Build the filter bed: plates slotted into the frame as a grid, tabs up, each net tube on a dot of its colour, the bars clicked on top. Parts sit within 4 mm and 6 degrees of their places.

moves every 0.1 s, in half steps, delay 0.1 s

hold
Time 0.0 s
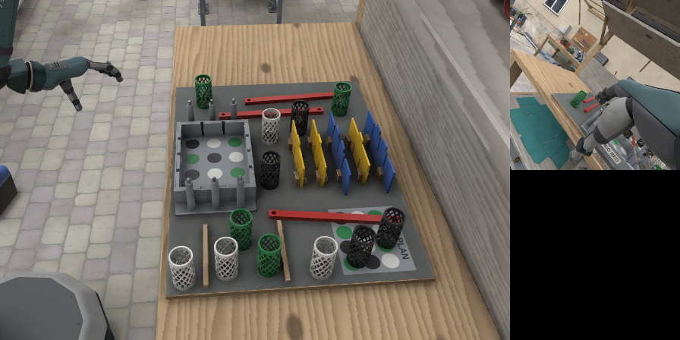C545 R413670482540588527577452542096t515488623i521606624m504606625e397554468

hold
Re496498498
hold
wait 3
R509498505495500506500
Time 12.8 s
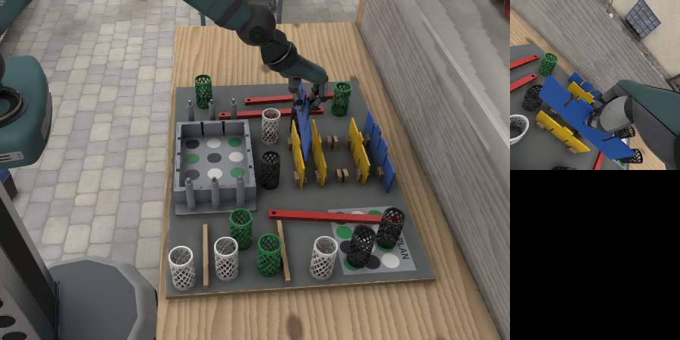C545 R530662460500600499599500511000t515540624i524554626m506553625e431562447

R390500491
R390500491499498502500
R393502490
R393502490499498502500
R393502490
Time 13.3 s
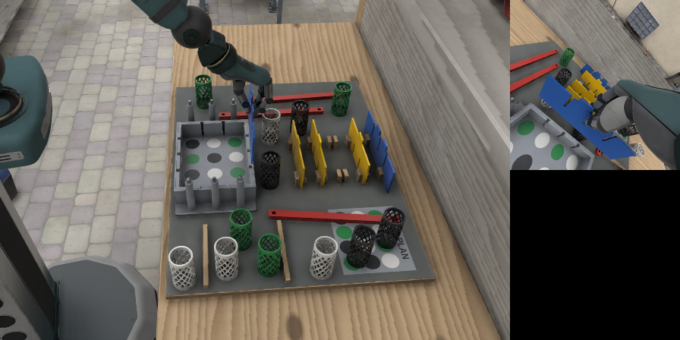C545 R501662458501600499599499512000t515540624i524554626m506553625e412549445

R395506489499498502500
R414530492
R436554494
R465558498
R488546501
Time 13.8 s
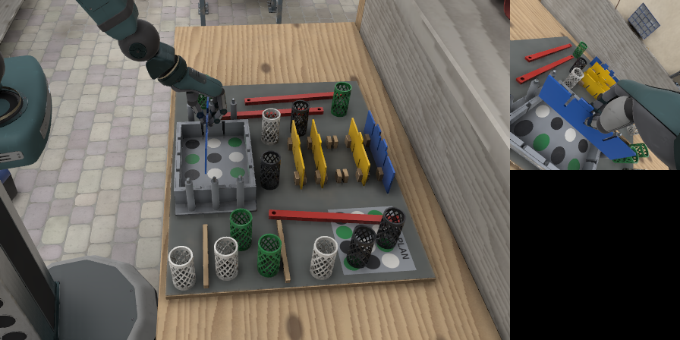C545 R479670456501600498599499513000t515540624i524554626m506553625e400544444

R498524499
R500508500
hold
hold
hold
B496500500
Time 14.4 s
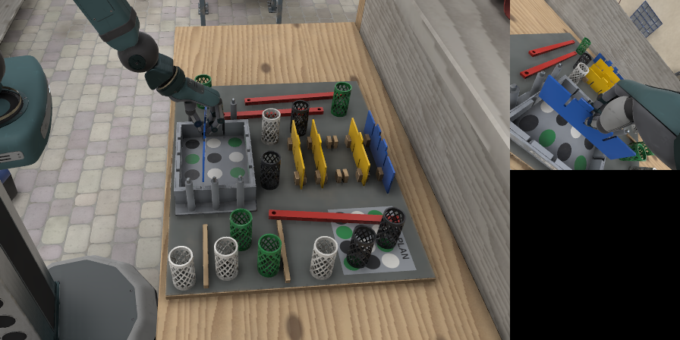C545 R478675456500600498599500513000t515540624i524554626m506553625e405546445

B492500500
Rt502515494i498491496m500493497 B493500498
hold
hold
hold
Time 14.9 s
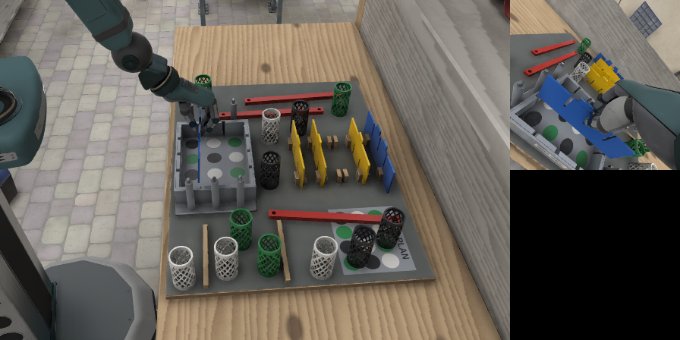C545 R475674455501600498599500513000t515540624i524554625m507553625e402546444

hold
hold
hold
hold
hold
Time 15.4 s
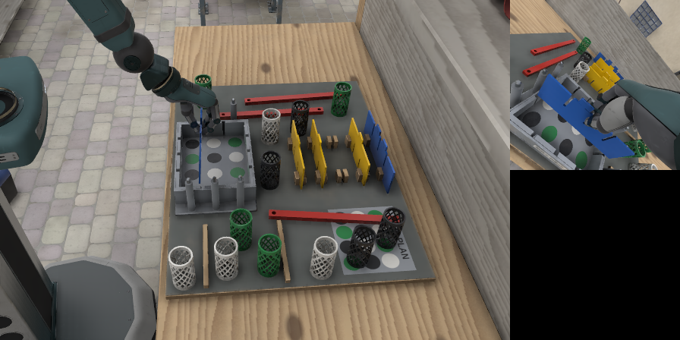C545 R476675455500600498599500513000t515540624i524554625m507553625e403546444

hold
R497500501500498496500
R496500503498496490500
R494502504498496490500
R494502504500496491500
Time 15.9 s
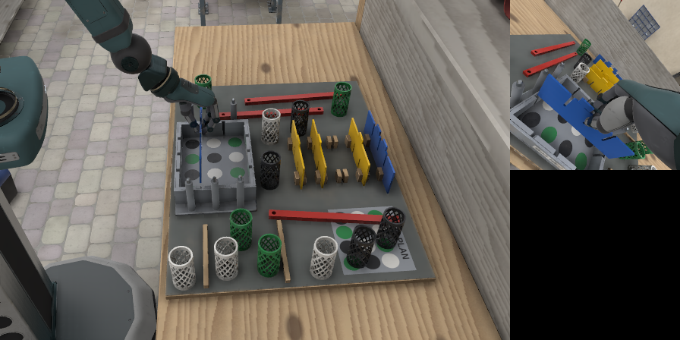C545 R476675456504600498599496514000t515540624i524554625m507553625e403546444

hold
hold
R500500500500500500500
hold
hold
R502504501
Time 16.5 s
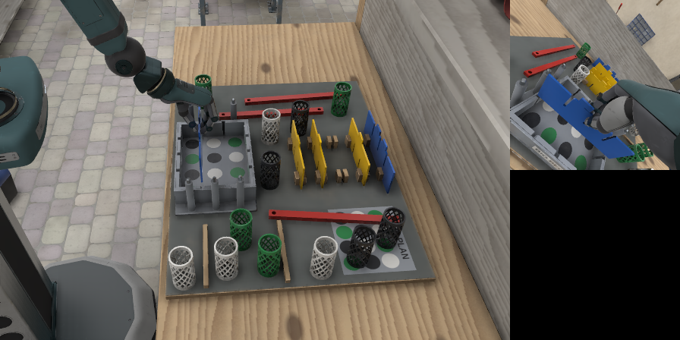C545 R475675456508600498598492516000t515540624i524554625m507553625e403546444

R503508499
R503510499
R501510498
R500510500
R500510500
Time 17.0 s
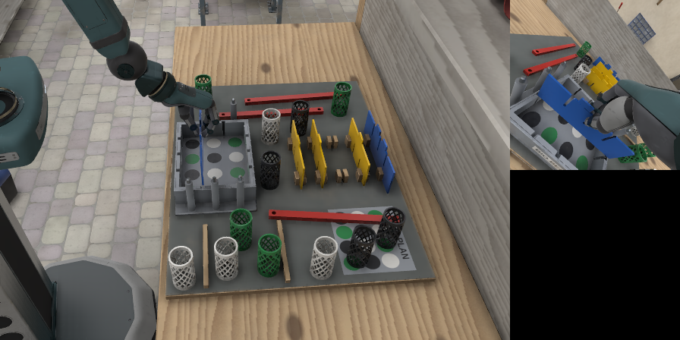C545 R475677456508600498598492516000t515540624i524554625m507553625e405547445

R500510500
R498510499
R498510499
R500510500
R500510500
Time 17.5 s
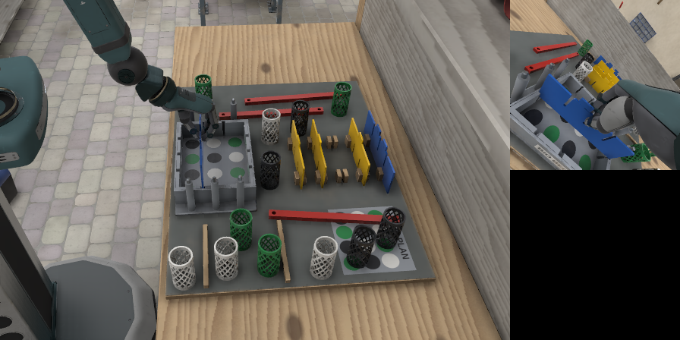C545 R475680456508600498598493516000t515540624i524554625m507553625e408549445

R500510500
R500510500
R500510500
R500510500
R499510497500502500500t503515495
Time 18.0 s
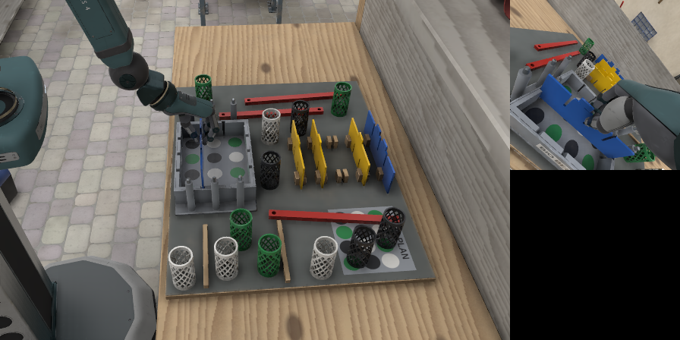C545 R475683456508600498598493516000t515540624i524554625m507553625e411550445

R499510497
R500512500
R500510500500500500500
R500510500
R500510500
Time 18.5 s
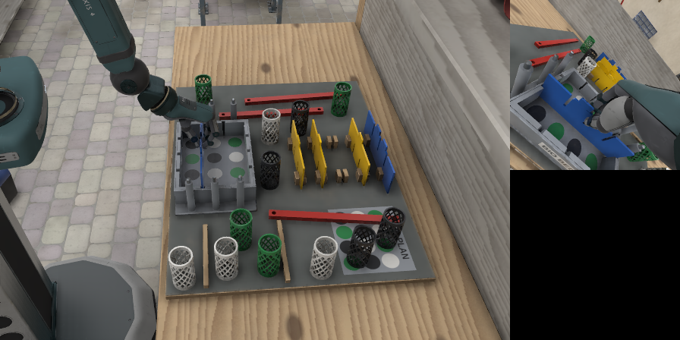C545 R475686456508600498599493515000t516540624i524554625m507553625e414552445

R501510498
R501510498
R499510497
hold
hold
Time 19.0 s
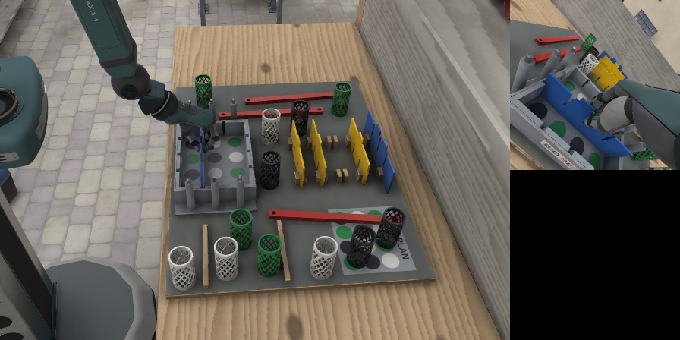C545 R475689456508600498599493515000t516540624i524554625m507553625e417554446

hold
Rt501508497i499496498m499496498
Rt500501500i500499500m500499500
Rt500498500i500502500m500502500
Rt500496500i500504500m500504500
Rt500491499i500509499m500511499
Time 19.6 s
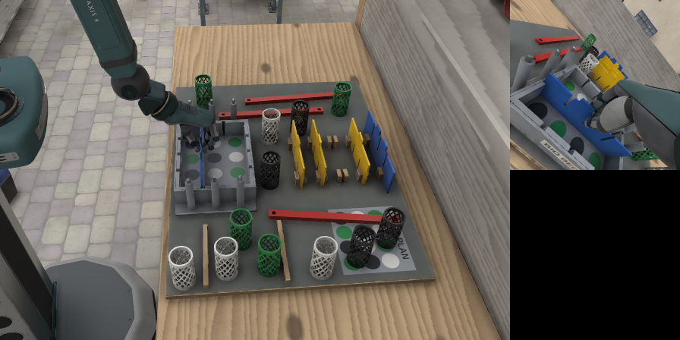C545 R475689456508600498599493515002t516538625i524556626m507555626e418554446

Rt500491500i500509500
Rt500494500i500505500m500506500
hold
hold
hold
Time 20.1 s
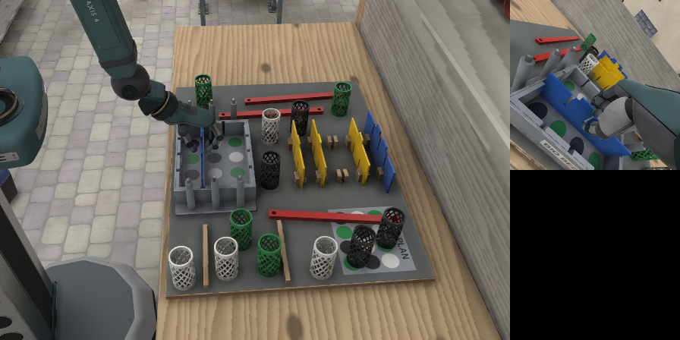C545 R475689456508600498599493515019t516530624i524563625m507564625e417554446

R500478500
R503454499
R513432500
R533424501502502501500
R565444504
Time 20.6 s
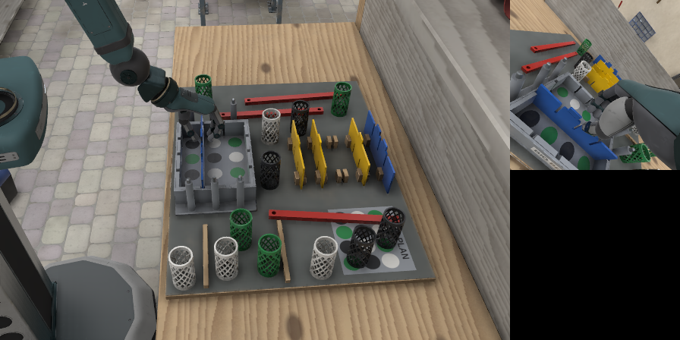C545 R477678456508600498599492515019t516530624i524563625m507564625e409549445

R591472506501502503500
R604492508500502504500
R604498508501502503500
R604500508502502501500
R605500506502502501500
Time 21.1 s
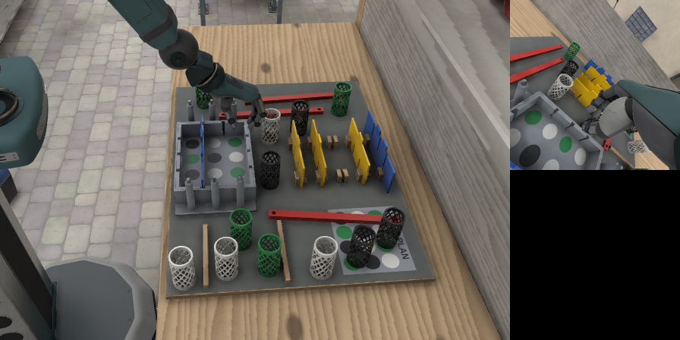C545 R502672457505600498599495513019t516530624i524563625m507564625e414552445

R605502506
R605500506502502501500
R605500506502502501500
R605500506502502501500
R605500506
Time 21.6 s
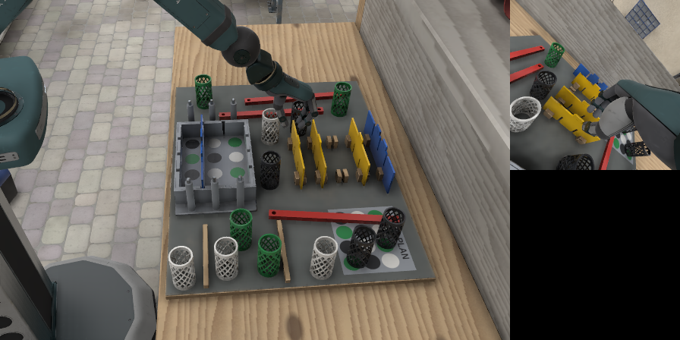C545 R530672459503600499599498511019t516530624i524563625m507564625e430564446

R605500506500502500500
R605500506501502503500
R605502506
R597510507500502500500
R587522506
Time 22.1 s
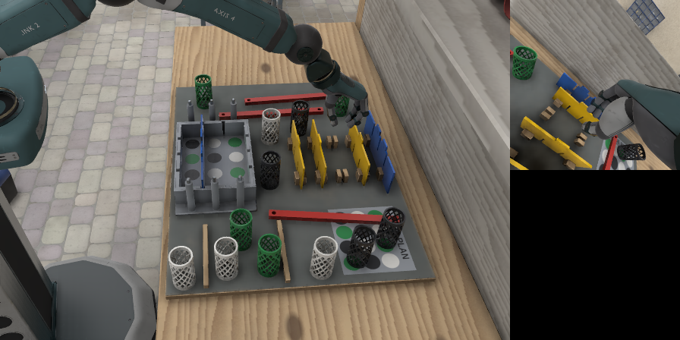C545 R558672461500600500600500509019t516530624i524563625m507564625e446585447

R556532504501502498500
R527534500
R509520500
hold
hold
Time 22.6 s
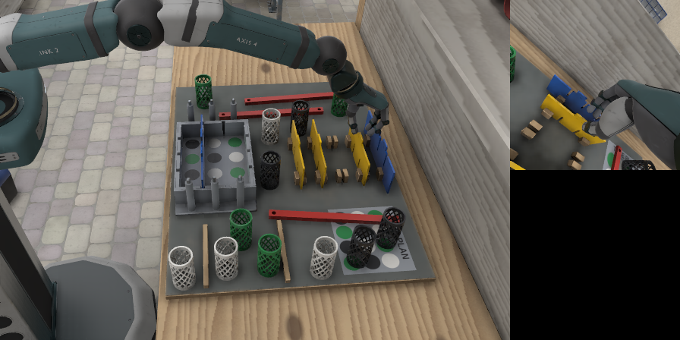C545 R568679461500600500600500508019t516530624i524563625m507564625e454607448

hold
B501500500
B510500500
B524500500
B534500500
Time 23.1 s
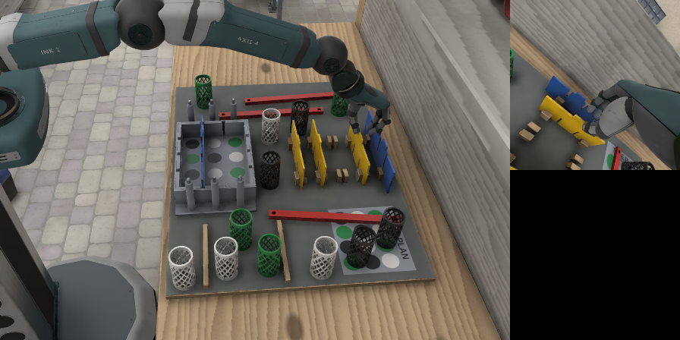C545 R570678462501600500600499508019t516530624i524563625m507564625e455607448

B534500501
B522500501
hold
hold
hold
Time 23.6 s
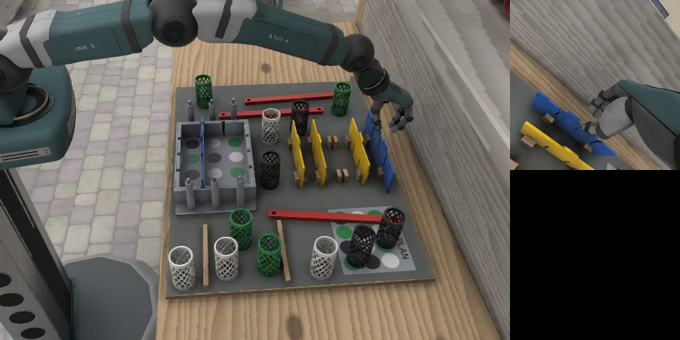C545 R582679465500600500600500508019t516530624i524563625m507564625e468607451

hold
hold
hold
hold
hold
